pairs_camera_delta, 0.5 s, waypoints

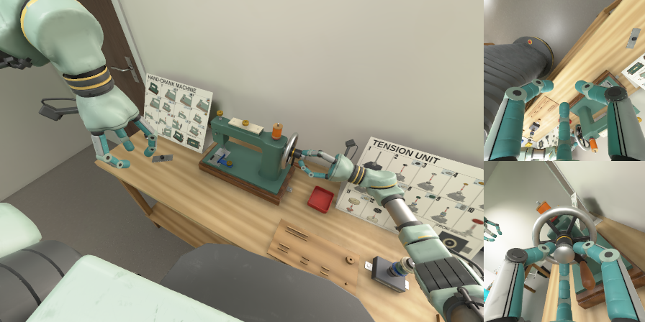R 220 -15 668, -88 -36 32, 16 42 89, 31, tips 0 -24 147, 21 13 147, -19 11 147. L -239 -18 424, 0 67 74, -65 -56 51, 40, tips 0 28 146, 24 -14 147, -24 -14 146. Base. Head 19 48. Camera 700, 0 -67 -74

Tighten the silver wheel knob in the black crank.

R: position x=+0 y=+0 z=+0 rotation rx=-16.2 ry=-6.4 rz=+5.8 grip=-18 thumb thumb_x=+0 thumb_y=+7 thumb_z=-3 index index_x=-10 index_y=-6 index_z=-4 middle middle_x=+10 middle_y=-6 middle_z=-5 | L: position x=+1 y=+0 z=+0 rotation rx=+0.0 ry=+0.0 rz=+0.0 grip=-1 thumb thumb_x=+0 thumb_y=-1 thumb_z=+0 index index_x=+0 index_y=+0 index_z=+0 middle middle_x=+1 middle_y=+0 middle_z=+0 | base forward=+0 left=+0 turn_left=+0.0
